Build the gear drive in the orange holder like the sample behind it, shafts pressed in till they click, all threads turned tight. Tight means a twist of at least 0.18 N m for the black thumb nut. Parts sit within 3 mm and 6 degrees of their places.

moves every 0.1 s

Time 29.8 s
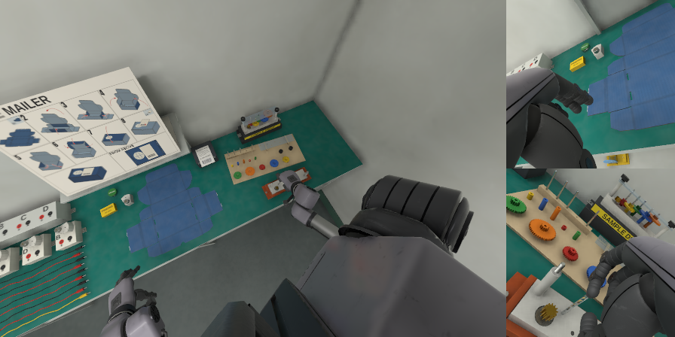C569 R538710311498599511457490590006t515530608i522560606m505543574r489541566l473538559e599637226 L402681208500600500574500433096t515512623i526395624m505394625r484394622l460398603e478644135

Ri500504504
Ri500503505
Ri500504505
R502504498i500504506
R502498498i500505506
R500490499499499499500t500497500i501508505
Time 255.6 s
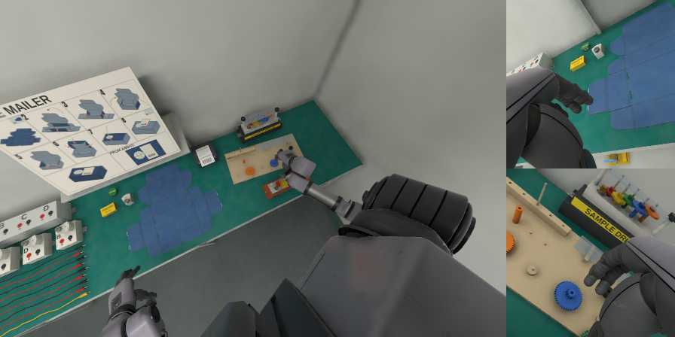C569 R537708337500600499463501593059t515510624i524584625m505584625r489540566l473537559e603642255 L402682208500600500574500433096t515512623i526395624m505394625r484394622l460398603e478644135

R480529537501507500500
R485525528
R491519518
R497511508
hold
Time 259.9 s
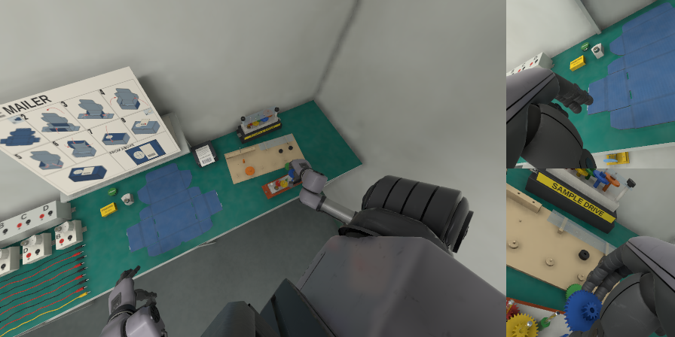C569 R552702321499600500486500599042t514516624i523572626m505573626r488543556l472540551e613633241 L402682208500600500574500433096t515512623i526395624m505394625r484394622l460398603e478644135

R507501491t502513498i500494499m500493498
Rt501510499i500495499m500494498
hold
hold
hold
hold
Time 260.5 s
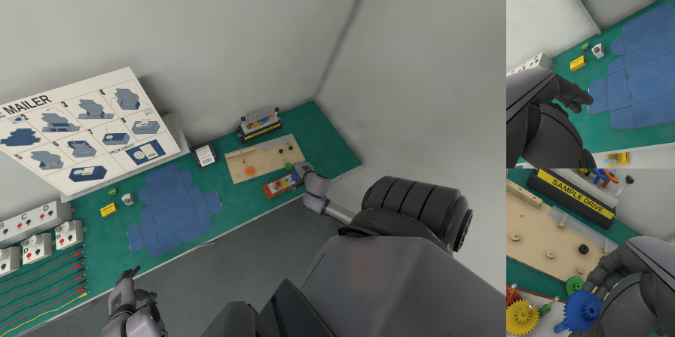C569 R554702319499600500486500599042t515515625i523572625m505573625r488543556l472540551e615632240 L402682208500600500574500433096t515512623i526395624m505394625r484394622l460398603e478644135

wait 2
R500501500
R500504501499500500500
R500506501
R500506502499500500500
R500506501
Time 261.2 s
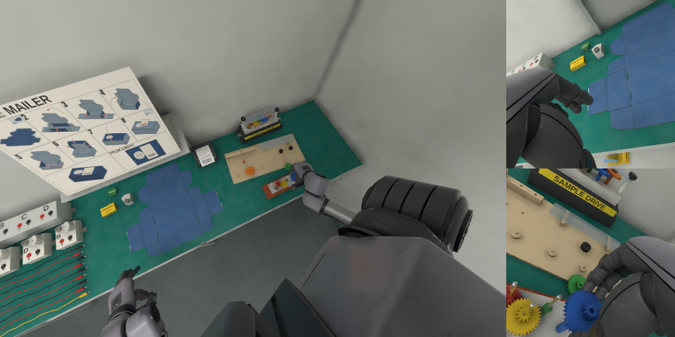C569 R554704319499600499485501599042t515515625i523572625m505573625r488543556l472540551e614632240 L402682208500600500574500433096t515512623i526395624m505394625r484394622l460398603e478644135

R500506500
R500506499
R500506499
R500505500
R500504501
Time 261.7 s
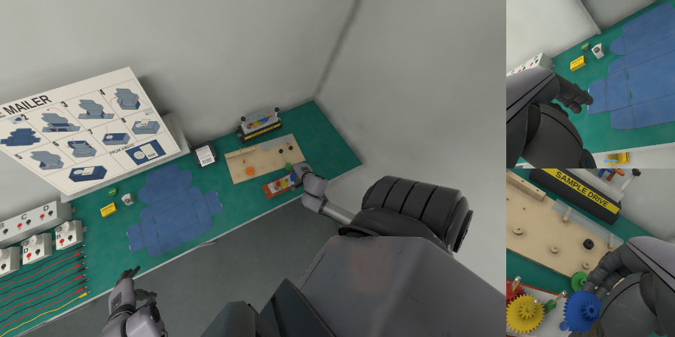C569 R554708319499600499485501599042t515515625i523572625m505573625r488543556l472540551e613633240 L402682208500600500574500433096t515512623i526395624m505394625r484394622l460398603e478644135

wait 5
R500499501
hold
hold
R501507501
R501514501t500509499i500497499m500497499
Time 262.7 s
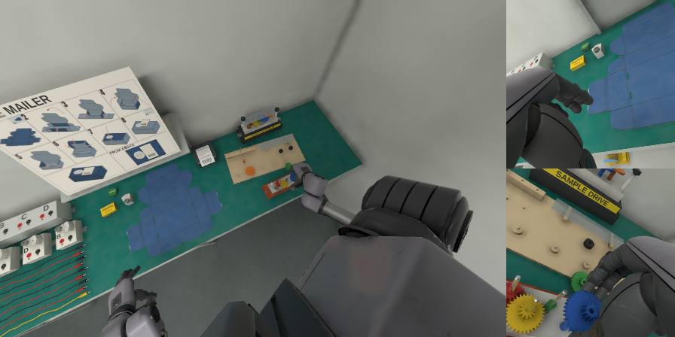C569 R554709319499600499486501599042t515515625i523572625m505572625r488543556l472540551e612634240 L402682208500600500574500433096t515512623i526395624m505394625r484394622l460398603e478644135

R500516500t500503500i500499500m500499500
R500514500t499500500i500501500m500501500
hold
R500503501t500499500i500501500m500501500
Ri500502500m500501500
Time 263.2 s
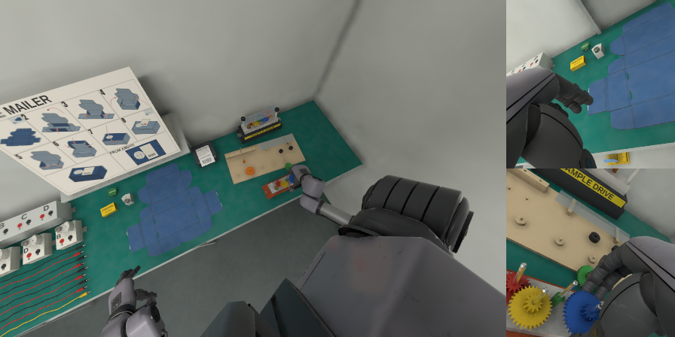C569 R554714319499600499486501599045t514513625i523573625m505573625r488543556l472540551e610636240 L402682208500600500574500433096t515512623i526395624m505394625r484394622l460398603e478644135

Rt500497500i500503500m500503500
R500500500t500494500i501508500m500509500r500499503l500499502
Ri501508500r500498506l501498505
Rt501498500r500497507l501498506
Rt501502500r500498506l500499505
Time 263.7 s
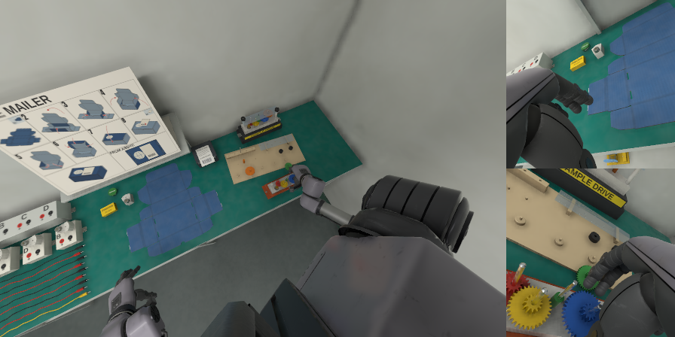C569 R554714320499600499485501599060t515507625i524582625m505582625r489541561l473538555e610636240 L402682208500600500574500433096t515512623i526395624m505394625r484394622l460398603e478644135

Rt500503500r500499504l500500504
R500500499t500503500l500500502
hold
Rr500500501
hold
hold
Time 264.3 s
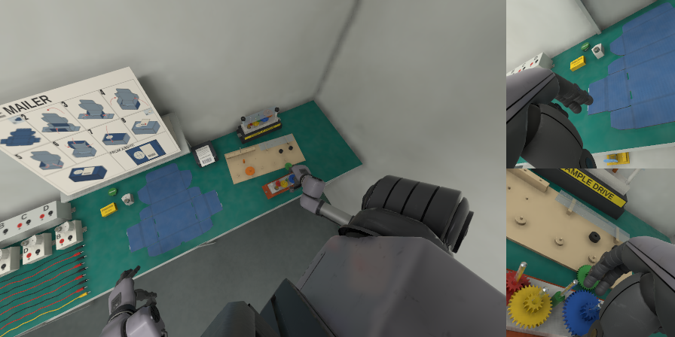C569 R554714319499600499485501599057t515510625i524582625m505583625r489540566l473538559e610636240 L402682208500600500574500433096t515512623i526395624m505394625r484394622l460398603e478644135

R500491500
R499479500
R497464502
R492456506
R478462515
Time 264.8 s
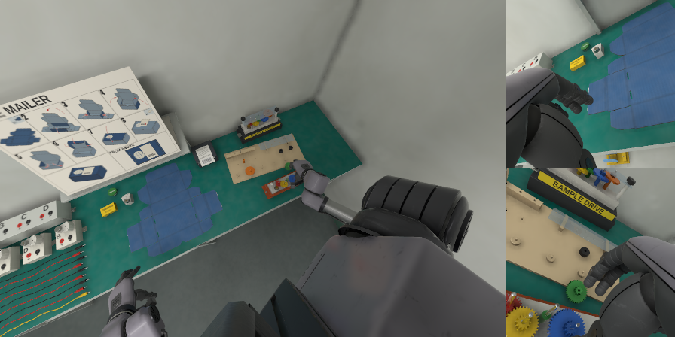C569 R552699321499600499485501599057t515511625i524582625m505583625r489540566l473538559e614633242 L402682208500600500574500433096t515512623i526395624m505394625r484394622l460398603e478644135

R465476523
R465487522
R475492516
R489496508
hold
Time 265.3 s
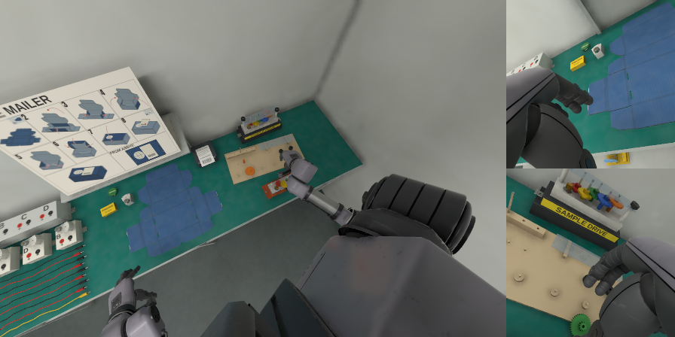C569 R539694329499600499486501599057t515511625i524582625m505583625r489540566l473538559e602642247 L402682208500600500574500433096t515512623i526395624m505394625r484394622l460398603e478644135

hold
hold
Ri500501501m500499500
Rt500495500i501507501m500488496
Rt500487500i501514501m500470480
Rt500480499i502518499m500465461
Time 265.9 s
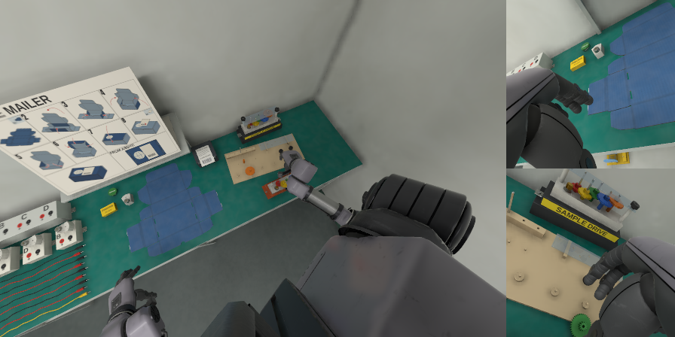C569 R540694329499600499486501599059t515506625i524590627m505568619r489540566l473538559e602642247 L402682208500600500574500433096t515512623i526395624m505394625r484394622l460398603e478644135

Rt500482498i501515498m500475459
hold
hold
Rm500500494
hold
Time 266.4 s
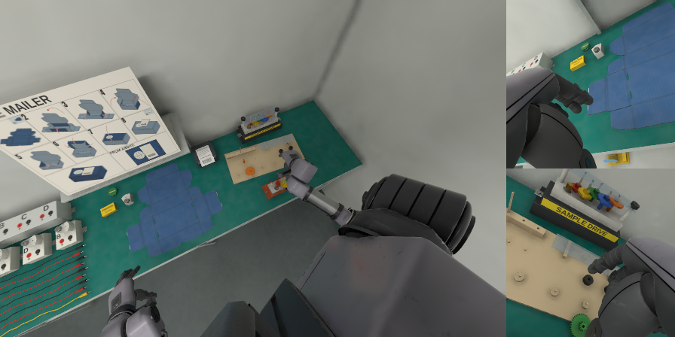C569 R540694329499600499486501599071t515488623i526605625m505543577r489540566l473538559e602642247 L402682208500600500574500433096t515512623i526395624m505394625r484394622l460398603e478644135

R496501503500499500500t500503501i500497501
R488502507500498500500t500506501i499493501
R476504515501496500500t500509501i499490501
R464506523502494500500t500511501i499490500
R455508529502492500500t500511499i499490498
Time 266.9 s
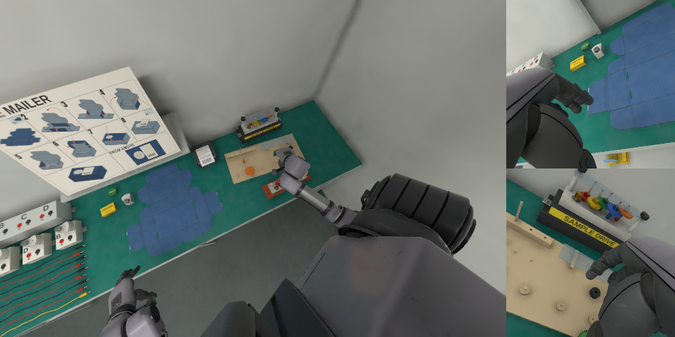C569 R531696334500600500480500598057t515497624i525594626m505544575r489540566l473538559e592647251 L402682208500600500574500433096t515512623i526395624m505394625r484394622l460398603e478644135

R451508532502492501500t500511493i499490493
R450508532502492501500t500511489i499490489
R451508532503492501500t500510485i499491486
R451508532503491501500t500510490i499491491
R452509530503491501500t500510494i499491495
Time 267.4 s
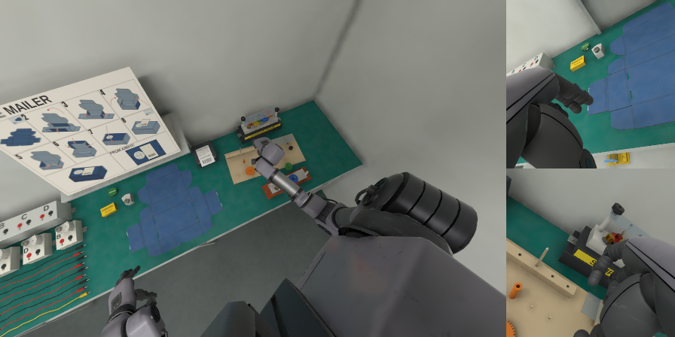C569 R506700351498600503466496594030t515515610i524577611m505544575r489540566l473538559e567653264 L402681208500600500574500433096t515512623i526395624m505394625r484394622l460398603e478644135

R454513530503492501500t500510499i499490499
R456519528502494501500t500506499i499490499
R464521523t500503500i499495500
R475519516501499500500i499496500
R487514508
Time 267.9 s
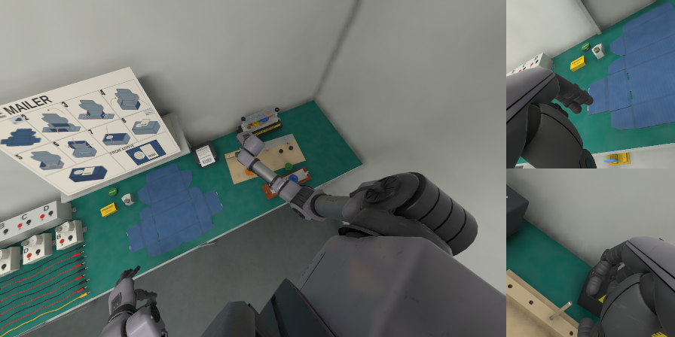C569 R486708364497600506458494590015t515525609i523565610m505544575r489540566l473538559e547650276 L402681208500600500574500433096t515512623i526395624m505394625r484394622l460398603e478644135

Rt500502500
R500502501t500503500
Rt500504500
Rt500501499i500497499m500500499
Ri500499500
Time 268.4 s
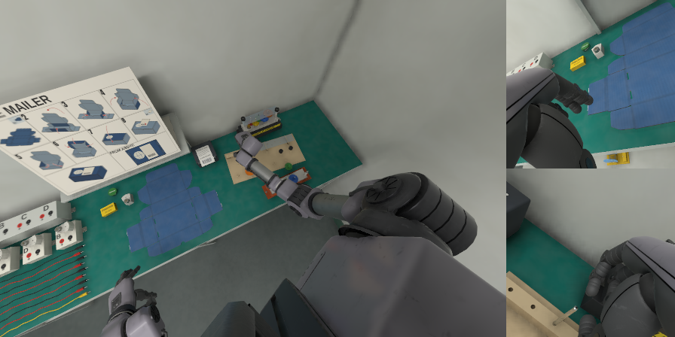C569 R484710365497600506458493590010t515528608i522563610m505544574r489540566l473538559e545650277 L402682208500600500574500433096t515512623i526395624m505394625r484394622l460398603e478644135

Rt500500499i500499500
Rt500502500i500502500
Rm500500501
Ri500501500
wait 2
R498504500
R496509500
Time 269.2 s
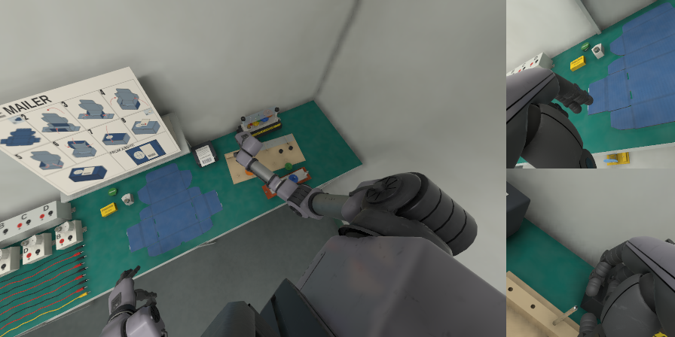C569 R484710365497600506458493590009t515529608i522564609m505544575r489540566l473538559e545650277 L402682208500600500574500433096t515512623i526395624m505394625r484394622l460398603e478644135

R495515500
R495517500t500501500i500499500
R497516500t500504500i500495500
R499513500
R500508500t500504500i500495500
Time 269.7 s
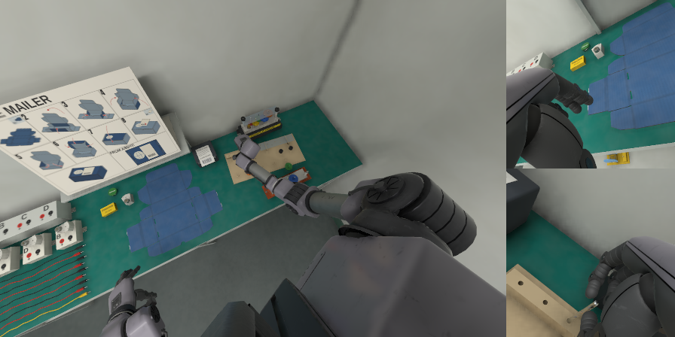C569 R482718365497600506458493590005t515532608i522560609m505544575r489540566l473538559e542649279 L402682208500600500574500433096t515512623i526395624m505394625r484394622l460398603e478644135

Ri500495500
Rt500502500i500495500
Rt500503500i500495500
Rt500503500i500495500
Rt500504500i500496500
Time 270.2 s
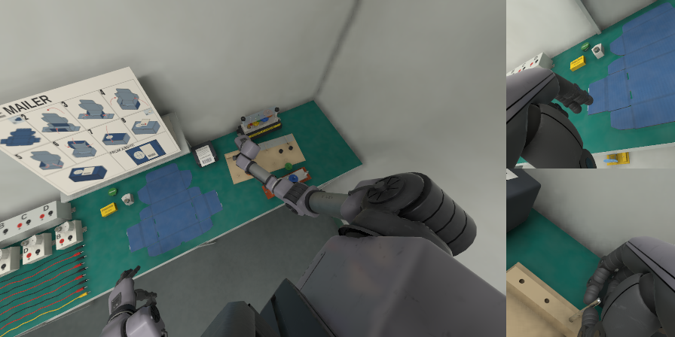C569 R482719365497600506458493590000t515536608i521553610m505544575r489540566l473538559e542648279 L402682208500600500574500433096t515512623i526395624m505394625r484394622l460398603e478644135

Rt500500499i500499499
Rt501502498i500497497m500500498r500500498l500500499
Rt501504498i500496497m500500497r500500497l500500497
Rt501504498m500500497
Ri500497499l500500499
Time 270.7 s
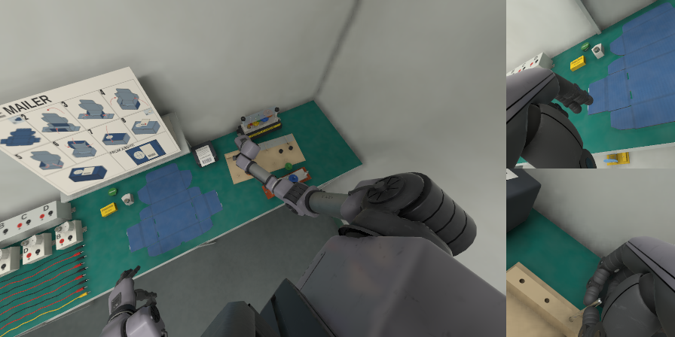C569 R482719365497600506458493590000t515537608i521551609m505544572r489540563l473538557e542648279 L402682208500600500574500433096t515512623i526395624m505394625r484394622l460398603e478644135

Rt500501500i500499500m500500501r500500501l500500501
Rt500499500i500501500m500500502l500500502
hold
Rt500498500i500501500r500500501
Ri500501500
